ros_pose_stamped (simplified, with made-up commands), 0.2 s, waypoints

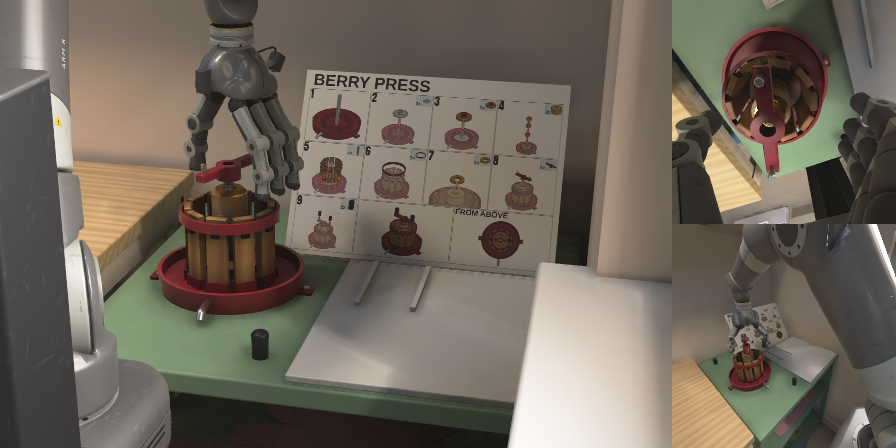R 618 -16 187, 0 -1 -100, -45 -89 1, 137, tips 0 -82 176, 30 79 179, 0 79 179, -30 80 179. Base. Camera -818 -510 683, 91 22 -36, 24 -97 1
pose: {position: {x: 0.6178, y: -0.0159, z: 0.1867}, orientation: {x: 0.973, y: -0.231, z: 0.001, w: 0.005}}
gripper: {position: 0.1374}
thumb: {thumb_x: 0.0000, thumb_y: -0.0818, thumb_z: 0.1764}
index: {index_x: 0.0303, index_y: 0.0791, index_z: 0.1787}
middle: {middle_x: 0.0000, middle_y: 0.0789, middle_z: 0.1786}
ring: {ring_x: -0.0303, ring_y: 0.0795, ring_z: 0.1786}
base: {forward: 0.0000, left: 0.0000, turn_left: 0.000}

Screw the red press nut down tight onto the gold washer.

pose: {position: {x: 0.6185, y: -0.0398, z: 0.1906}, orientation: {x: 0.973, y: -0.231, z: -0.005, w: 0.018}}
gripper: {position: 0.1221}
thumb: {thumb_x: 0.0000, thumb_y: -0.0748, thumb_z: 0.1754}
index: {index_x: 0.0303, index_y: 0.0691, index_z: 0.1778}
middle: {middle_x: 0.0000, middle_y: 0.0689, middle_z: 0.1776}
ring: {ring_x: -0.0303, ring_y: 0.0685, ring_z: 0.1776}
base: {forward: 0.0001, left: 0.0000, turn_left: 0.000}
